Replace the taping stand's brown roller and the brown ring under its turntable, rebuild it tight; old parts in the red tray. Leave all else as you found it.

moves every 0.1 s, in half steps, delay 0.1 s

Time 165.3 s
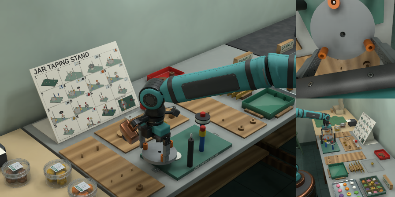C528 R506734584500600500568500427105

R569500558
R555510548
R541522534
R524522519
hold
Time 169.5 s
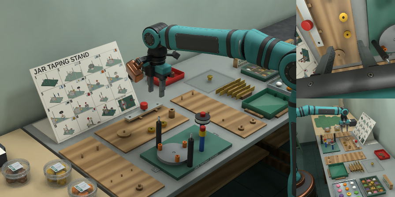C528 R507709650499600499568500427048

R487530660
R489554648
R490588620
R493610587
R497608551
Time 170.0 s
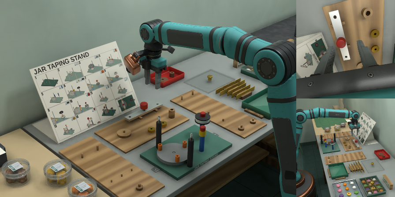C528 R504718679500600499568500427048

R498590522
R500556506
hold
hold
hold
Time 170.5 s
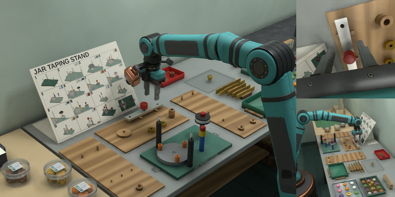C528 R503732684500600500568500427048

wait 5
R499496498
hold
hold
R491514489
R482532483501502498500
R481550480
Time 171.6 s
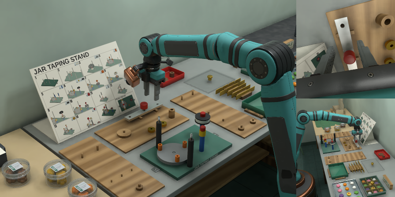C528 R503733683499600500568500427048

R487558486
R496558493
R501554496
R501538498
R501522498
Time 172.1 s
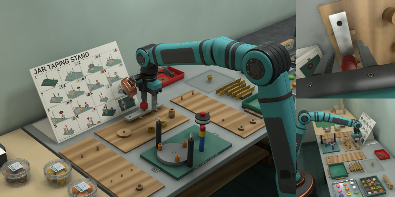C528 R501744681501600500568500427048

hold
hold
hold
R501498498500500500460
R501498498500500500460
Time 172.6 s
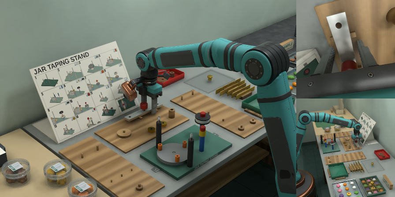C528 R501747681500600500568500427048

R501498498500500500467
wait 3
R501480498
R501458498
R501430498
R501408498499502502500
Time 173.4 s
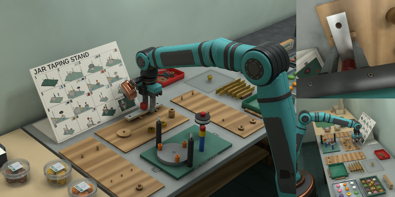C528 R500745681501600500568500427029

R501380498499512502500
R502358494500526500500
R508346479500546500500
R513348458500562500500
R523372423500574500500
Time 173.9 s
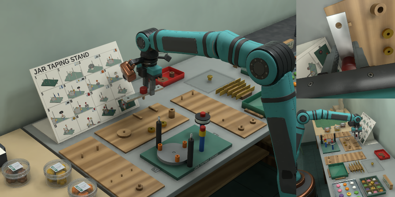C528 R501726681500600500562500421029

R532402391500578500500
R540440362500576500500
R546468347500572500500
R548486339500568500500
R548494337500566500500
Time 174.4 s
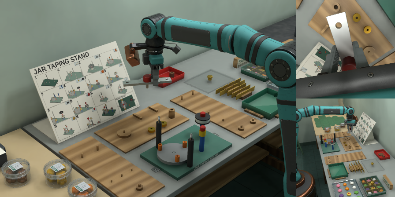C528 R507705660500600500513500401029

R548498337500564500500
R548498337499564502500
R550500338499564502500
R550498338499566502500
R550498338498566499500
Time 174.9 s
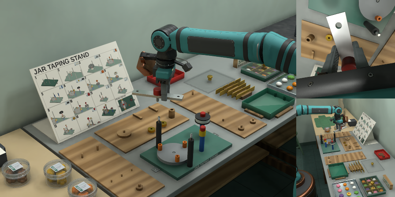C528 R515705632500600500473501404029

R549500341498564499500
R543506356498558499500
R537512379500550500500
R525524416499534502500
R516532450
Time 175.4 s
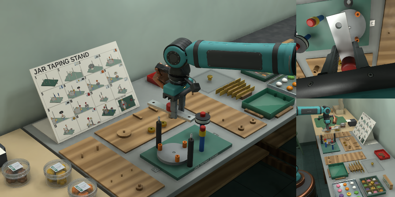C528 R526706599500600500433501426029

R508532477
R505524491
R503514497
R502510499500500500500
R502506501
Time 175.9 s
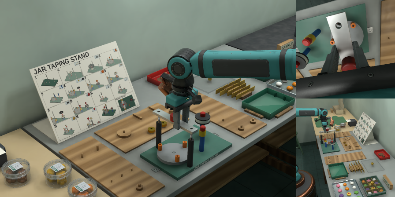C528 R528712593500600500427500432029

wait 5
R502498499
hold
hold
hold
R502502501
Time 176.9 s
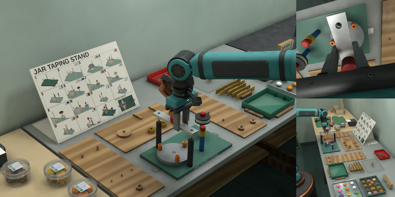C528 R528713593500600500427500432029

R502508501502502501500
R502514501
R502518501
R502520501
R502522499
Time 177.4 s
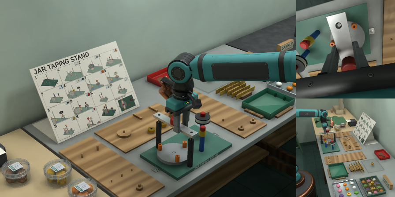C528 R528716593500600500427500432029

R502516499
hold
hold
R502500499498500499500
hold
hold
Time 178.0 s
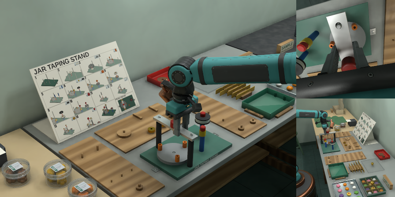C528 R528719593499600501427500432029

R501492498
R501488498
R501488498
R501492498
R502500499
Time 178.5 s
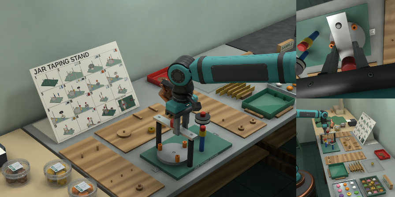C528 R528718593500600500427500432029

R502506499
hold
hold
hold
hold
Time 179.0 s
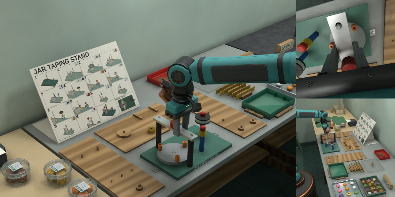C528 R528719593500600500427500432029

R500502500
R500508500
R502510501
R502508499500500500517
hold
hold
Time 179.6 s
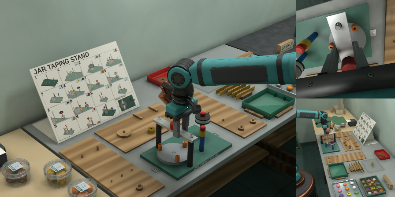C528 R528721593500600500427500432029

hold
hold
hold
hold
hold
R502472501500496500500
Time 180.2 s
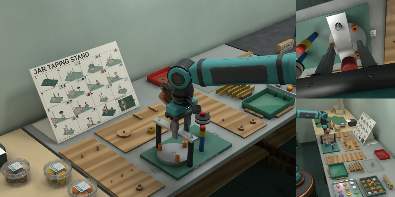C528 R528721593500600500427500432046

R499444504500492500500
R488426530500486500500
R473426561500482500500
R457446598500480500500
R446470622500480500500
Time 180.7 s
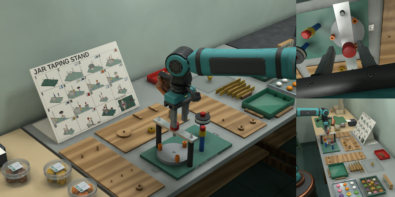C528 R525710598500600500432500427046

R442486638502480501500
R440496643502480501500
R440500643502480501500
R441508639500480500500
R449540621500478500500
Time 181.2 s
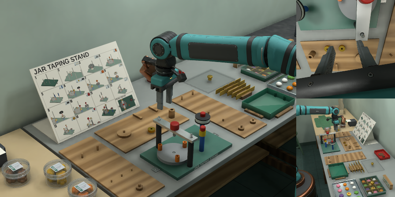C528 R513708625500600500442500418046

R459576597500478500500
R475610560502478501500
R490622530502480501500
R497610510502484501500
R500586500502488501500
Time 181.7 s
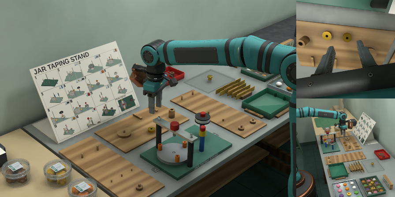C528 R506723640500600499454500411046

R501554498
hold
hold
hold
hold
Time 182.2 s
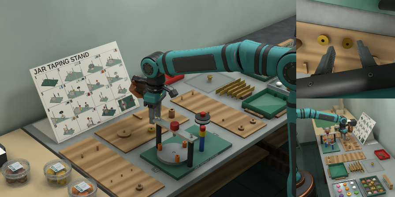C528 R506734640500600500459500409046

R493518502
R484538506
R479554509
R481558507
R489554503
R496546501499500502500
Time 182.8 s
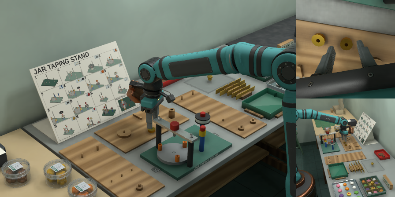C528 R503741642501600500459500409046

R500532500
R502518501
hold
hold
R501500498
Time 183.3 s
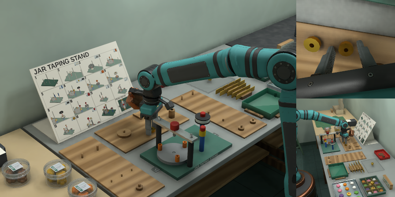C528 R503748642500600500459500409046

R501498498500500500460
R501498498500500500460
R501498498500500500462
hold
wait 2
R502474501
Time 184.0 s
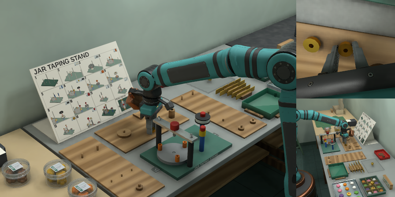C528 R503748642500600500458500409028

R502452501
R502432499
R501422498500494500500
R501412498500464500500
R501402498500428500500
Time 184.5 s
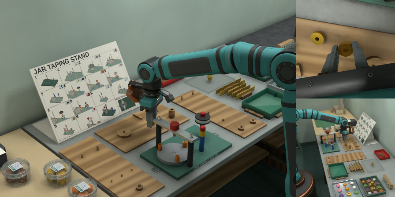C528 R503738642500600500460500408028

R502390501500392500500
R502384499500370500500
R502382494500358500500
R504388485500352500500
R508410463500350500500
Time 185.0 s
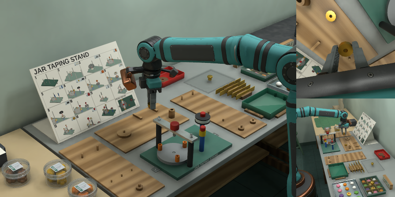C528 R503717642500600500534500406028

R515436438500350500500
R522464413500350500500
R524482395500348500500
R527492385498348499500
R525500386499352498500
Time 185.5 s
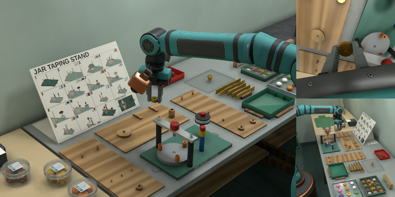C528 R506707628500600501598500481028

R520514410499368498500
R515528438500390500500
R509526467498426499500
hold
hold
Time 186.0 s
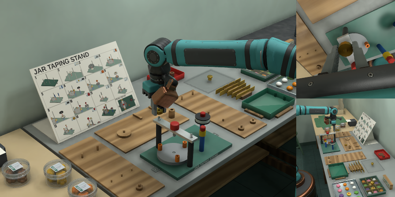C528 R509711613500600500583500555028

hold
hold
hold
R502508499
R502516499
R502522499
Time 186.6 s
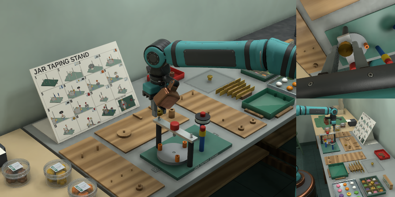C528 R509712613500600500581500558028

R501522498
R501516498
hold
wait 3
R502502499502506501500
R502502501502546501500
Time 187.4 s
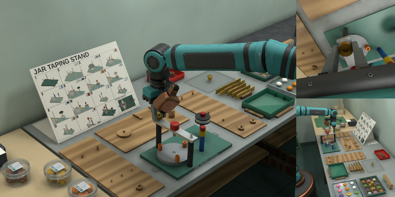C528 R509715613500600500581500558028

R502502499500592500500
R502502499500628500500
R502502499500646500500
R502502499500652500500
R502502499499654502500
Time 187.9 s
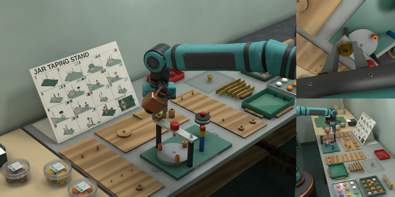C528 R509715613500600500599500516028

R502502499500656500500
R502502499500656500500
R502502499500656500500
R502502499500656500500
R502502499500656500500
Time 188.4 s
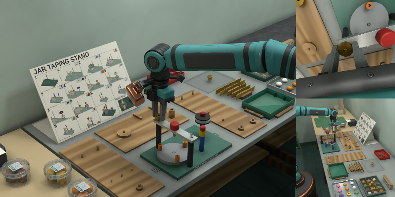C528 R509715613500600500564500423028

R502502499500656500500
R502502499500656500500
R502502499500656500500
R502502499500656500500
R502502499500656500500
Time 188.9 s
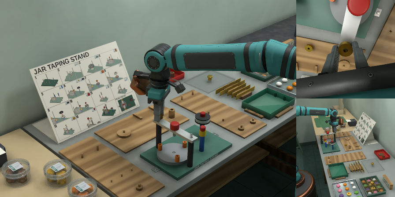C528 R509716613500600500455499411028

R502502499500654500500
R502502499500654500500
R502502499500656500500
R502502499500656500500
R502502499500656500500
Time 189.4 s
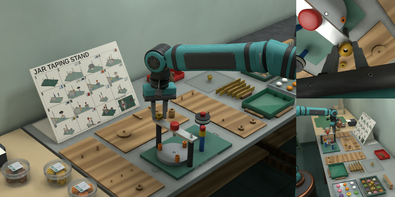C528 R509716613499600500400499494028

R502502499500656500500
R502502499500656500500
R502502499500656500500
R502502499500656500500
R502502499500648500500
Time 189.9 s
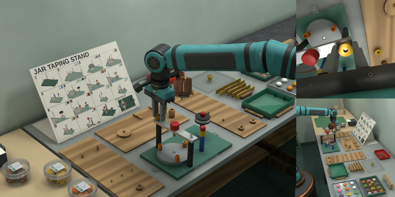C528 R509716613500600500445500584028

R502502499500608500500
R502502499500564500500
hold
hold
hold
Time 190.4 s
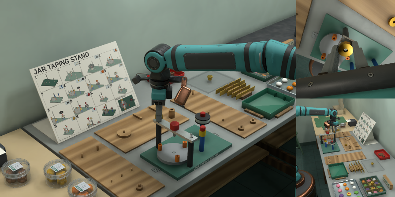C528 R509716613500600500509500600028

hold
R502498499500500500500
hold
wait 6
R502498499500500500510
R502498499500500500509
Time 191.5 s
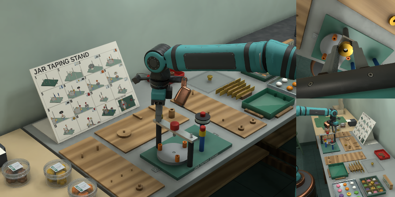C528 R509716613500600500511500599030

hold
R500498500500472500500
R500500500500426500500
R500500500500384500500
R502498499500360500500
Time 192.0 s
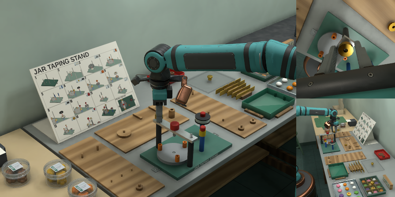C528 R509716613500600500490500600037

R502496499500350500500
R502496499500348500500
R502496499500346500500
R502498501500346500500
R502498501500346500500
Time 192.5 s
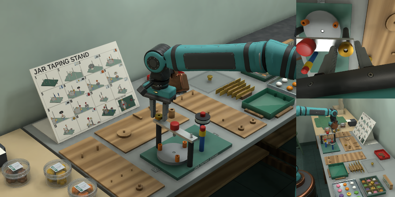C528 R509716613500600500410500545037

R502498501500346500500
R502498499499346502500
R501498498499346502500
R502498499499346502500
R502498499502346501500
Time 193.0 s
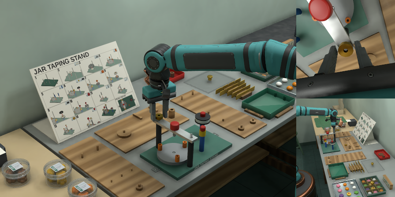C528 R509716613500600499417500445037

R502498499500346500500
R502496499500346500500
R500496500500346500500
R500498500499346502500
R502498501499346502500
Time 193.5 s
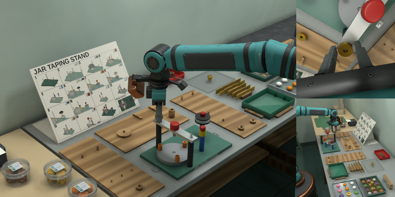C528 R509716613501600500506500400037

R502498499500346500500
R502498499500346500500
R502498499500346500500
R502498501498346499500
R502498501500346500500
